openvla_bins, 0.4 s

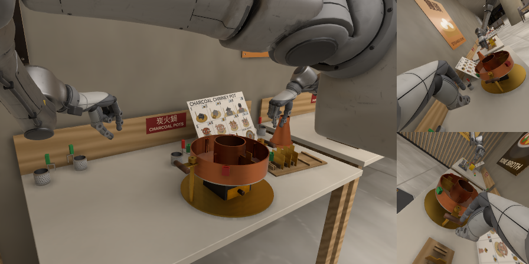R 332 -33 1159, -11 95 28, -88 4 -47, 8, tips 16 33 134, 17 68 136, 7 47 80, -11 43 71. L -227 -5 754, 18 73 65, -47 65 -60, 8, tips 16 -33 134, 17 -67 136, 7 -47 80, -11 -43 71. Base. Camera 577, 3 -94 -34

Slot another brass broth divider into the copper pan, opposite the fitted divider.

151 156 176 130 133 129 19 128 128 128 128 128 128 128 128 128 128 128 128 128 128 128 128 128 128 19 128 128 128 128 128 128 128 128 128 128 128 128 128 128 128
